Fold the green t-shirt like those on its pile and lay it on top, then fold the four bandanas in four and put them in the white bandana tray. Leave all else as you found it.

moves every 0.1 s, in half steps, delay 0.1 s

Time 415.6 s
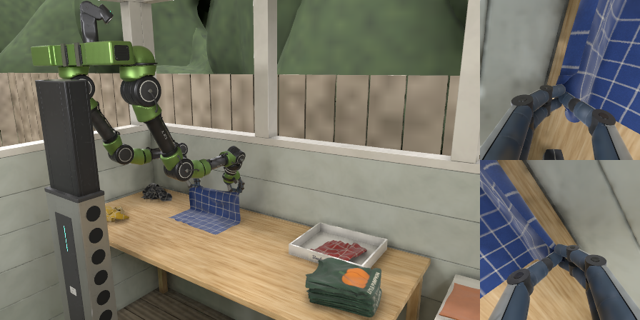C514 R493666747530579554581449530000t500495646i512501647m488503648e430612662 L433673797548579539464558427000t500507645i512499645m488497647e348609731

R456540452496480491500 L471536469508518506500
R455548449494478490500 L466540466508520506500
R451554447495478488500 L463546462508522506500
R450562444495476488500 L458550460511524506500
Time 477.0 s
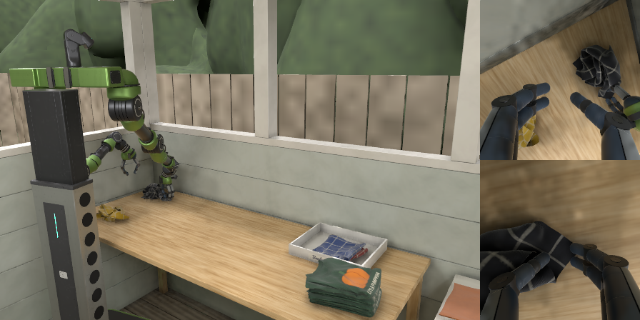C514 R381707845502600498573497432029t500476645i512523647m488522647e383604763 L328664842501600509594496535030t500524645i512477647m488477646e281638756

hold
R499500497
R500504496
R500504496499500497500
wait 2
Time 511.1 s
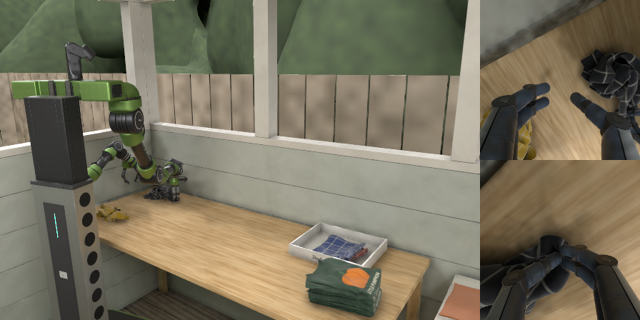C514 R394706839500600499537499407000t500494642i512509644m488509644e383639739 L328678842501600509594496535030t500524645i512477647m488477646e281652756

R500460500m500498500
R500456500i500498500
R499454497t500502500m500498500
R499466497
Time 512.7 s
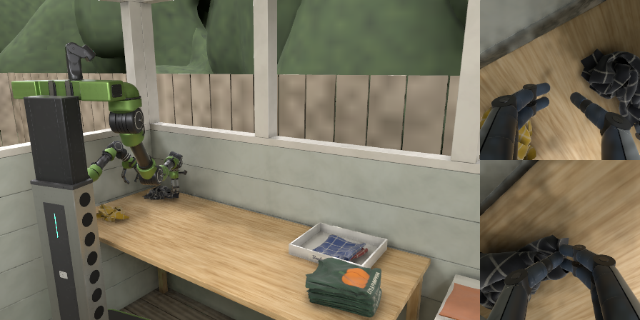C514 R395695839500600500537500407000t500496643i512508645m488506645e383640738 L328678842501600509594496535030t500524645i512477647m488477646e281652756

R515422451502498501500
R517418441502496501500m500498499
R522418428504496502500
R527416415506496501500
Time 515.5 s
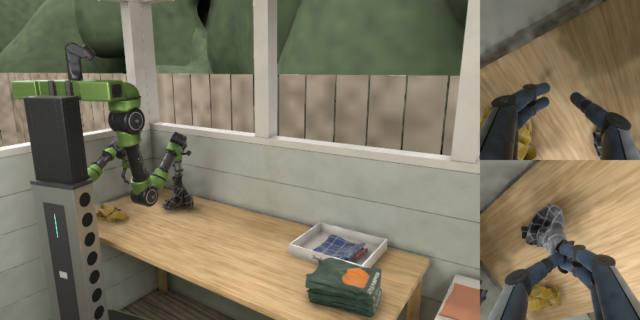C514 R410651783499599517544516412000t500496643i512508645m488505645e382653702 L328677842501600509594496535030t500524645i512477647m488477646e281652756

R499458497e500456500 L499458497e500456500
R499444497e501448503 L499444497e502448501
R499434497e503442506 L499434497e501444503
R499434497e504442505 L501434498e501442503
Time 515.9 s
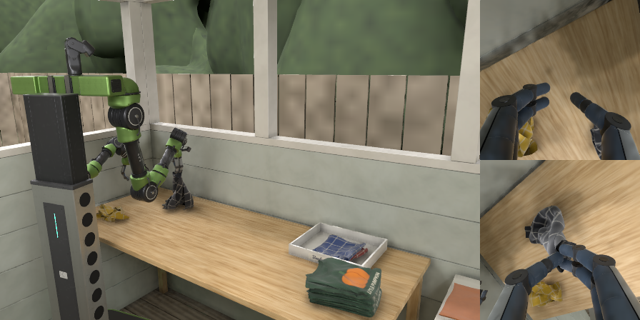C514 R410644783499599517544516412000t500496643i512508645m488505645e382648702 L328671842501600509594496535030t500524645i512477647m488477646e281647756

R499438497i500496499e503442504 L500438500e502442501
R499442497e502442501 L499442497e500442500
R498442499e500442500 L498442499e500442500
R498440499e500442500 L499442497e500442500
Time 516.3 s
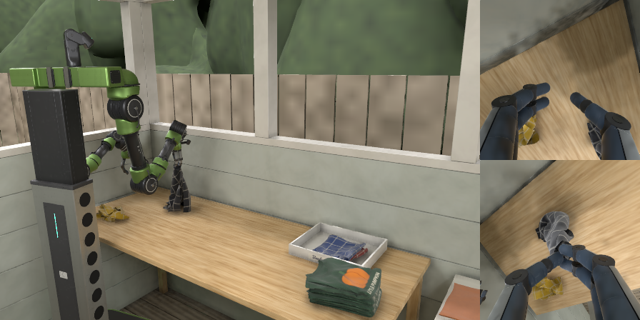C514 R410635783499599517544516412000t500496643i512507646m488505645e382640703 L328661842501600509594496535030t500524645i512477647m488477646e281638756

R498440499e500442500 L499440497e500442500
R499444497t500504498e498442499 L499444497e500442500
R499446497e499442497 L498444499e500442500
R499444497t500504499e500442500 L498444499e500442500
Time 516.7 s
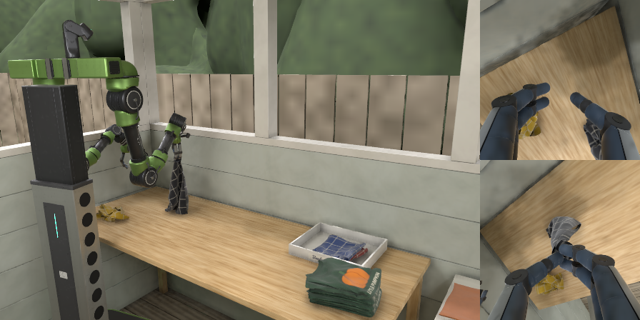C514 R410625783499599517544516412000t500496643i512507646m488505645e383630703 L328652842501600509594496535030t500524645i512477647m488477646e281629756

R499444497m500497499e500442500 L498444499e500442500
R499442497e500442500 L499444497e500442500
R499442497i500495498e500442500 L499442497e500442500
R499444497t500504498e500442500 L499444497e501442498
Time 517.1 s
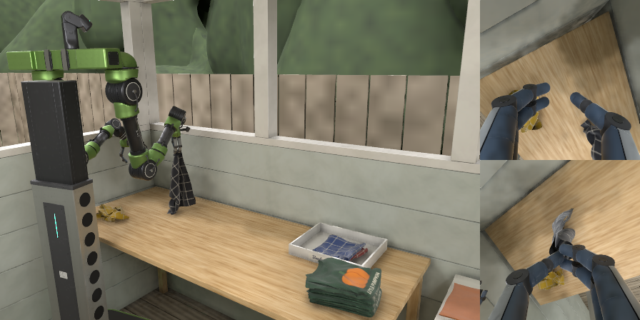C514 R410615783499599517544516412000t500497643i512508646m488505645e383619703 L328642842501600509594496535030t500524645i512477647m488477646e281618756

R499448497e497442496 L499448497e499442497
R498458499e495446493 L499458497e498444495
R498472499e495460493 L499472497e498460495
hold
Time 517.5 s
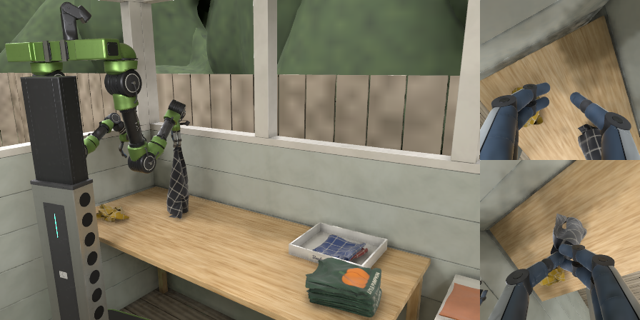C514 R410609783499599517544516412000t500497643i512507646m488505645e382613702 L328635842501600509594496535030t500524645i512477647m488477646e281611756

R499494497
hold
R499502497 L499502497
hold
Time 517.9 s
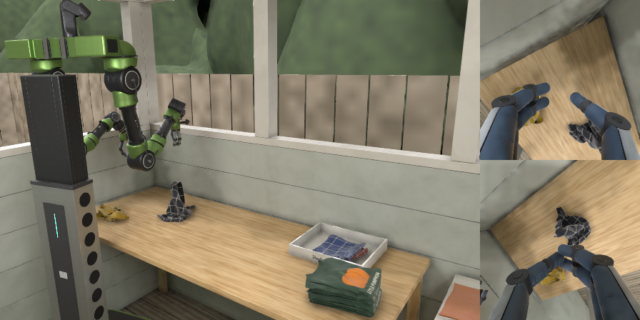C514 R410608783499599517544516412000t500497643i512506645m488506645e382610702 L328634842501600508594496534030t500524645i512477647m488477646e281608756

L499502497
hold
hold
R500498500t500502499i500498499 L501502498500502500500
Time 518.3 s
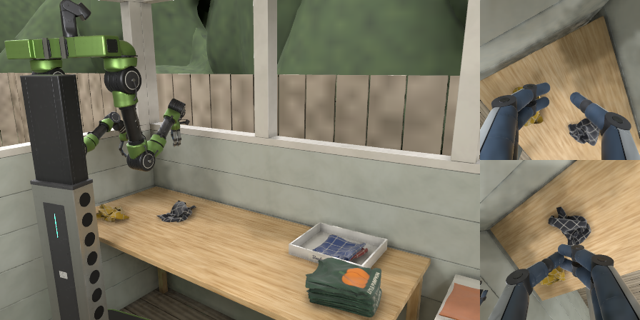C514 R410608783499599517544516412000t500497643i512506645m488506645e382610701 L328634842501600509594496535030t500524645i512477647m488477646e281608755

R504490502504500497500t500498501i500501500m500501500 L508512489501508498500
R508480506509500496500 L516526479501516494500
R515470510513500493500 L524540467502524492500
R518464514516502491500 L530550460504532488500
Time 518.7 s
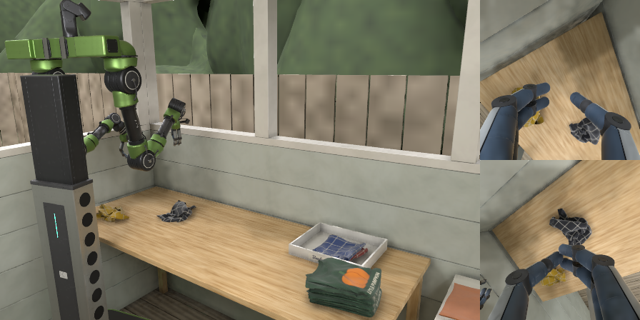C514 R411606783500598519545517412000t500496644i512507645m488507645e382610702 L330637841503600509595494530030t500524645i512477647m488477646e281608755

R521458516519502490500t500503499i500497499m500497499 L536560453505536487500
R523456517522502489500t500505498i500495499m500495499 L541566449503540486500
R525452518522500489500 L542570446504544484500
R525450520522500489500t500499501i500500501m500500501 L543572444504544484500
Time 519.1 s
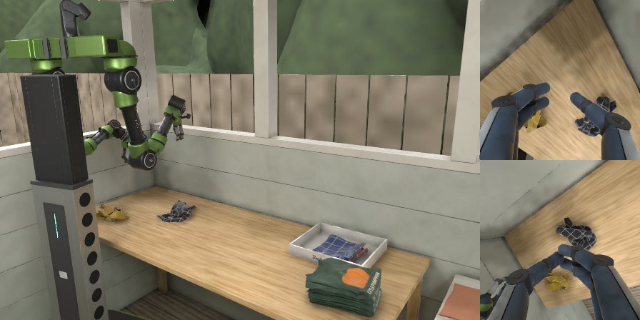C514 R415599787506595530545524414000t500497643i512505646m488505645e384609703 L336647833512599509599487508030t500524645i512477647m488477646e279610748

R524452519522500489500t500499501 L542568447504542484500
R522456518522502489500 L540564451503538486500
R519462515519502490500t500501500i500499500m500499500 L534556457502534488500
R517468511515502492500i500499499 L529548463501530489500
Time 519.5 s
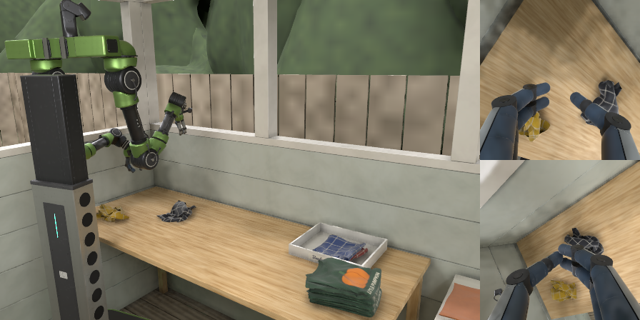C514 R419592790512591541546531417000t500496644i512506646m488506646e385609705 L343657826522597507597480487030t500524645i512477647m488477646e278610745

R511478508510500494500m500498499 L519534474
Rt500502499i500498499 L511520483500512496500
hold
hold
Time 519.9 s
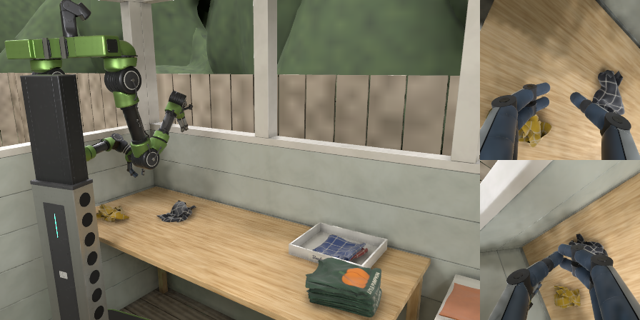C514 R420589792514589544547534418000t500496644i512506646m488506646e386609706 L346661822525597505595477478030t500524645i512477647m488477646e278610745

Rt500501500
L498500499
R499502497i500499500
R496516498500492496500t500497500i500503500m500503500
R496530500498486490500t500489501i500509501m500509501
R494544499498478487500t500485501i500513501m500513501
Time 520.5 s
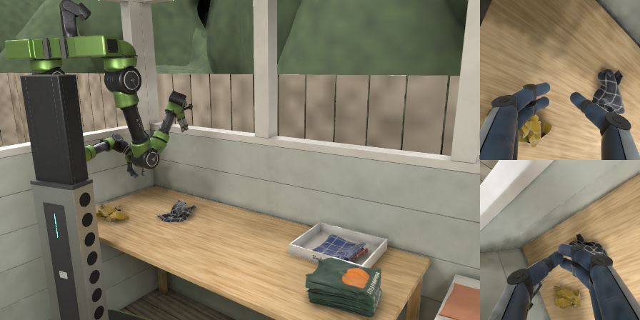C514 R420589792514588545548533419000t500496645i512506646m488506646e386609705 L346661822525597505595477478030t500524645i512477647m488477646e278610745

R493550501497476485500t500486501i500512501m500512501
R493554501498474483500i500507500
R493556501496474482500t500496500
R492558502496472482500
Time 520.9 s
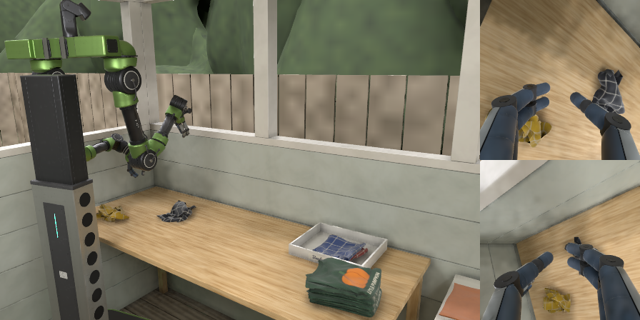C514 R420597792516588545561527426022t500480646i512519647m488519647e382610701 L346661822525597505595477478030t500524645i512477647m488477646e278610745

R492560502496470482500
R491564504497468480500
R491568504495468479500
R489570503496466478500
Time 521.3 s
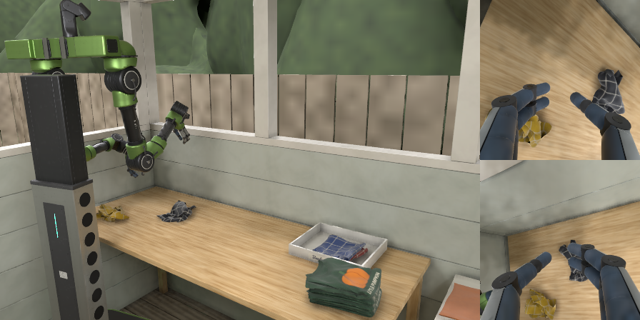C514 R419606793517587546573520434024t500479646i512520647m488520647e381610699 L346661822525597505595477478030t500524645i512477647m488477646e278610745

R489574503496464478500
R486576504494462477500
R487578507494460477500
R486582506493460474500
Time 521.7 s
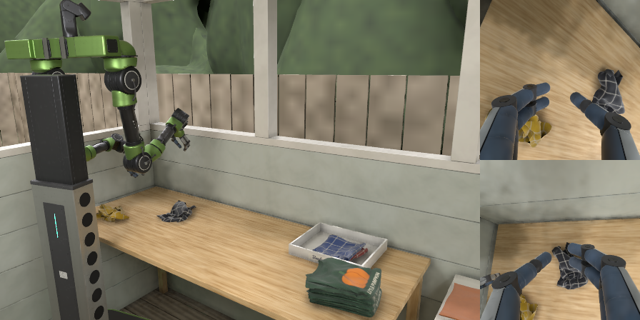C514 R417617794519586547585509449024t500479646i512520647m488520647e378611696 L346661822525597505595477478030t500524645i512477647m488477646e278610745

R487584507493458474500
R485588508492458473500
R484590509489456474500
R483592511487456473500
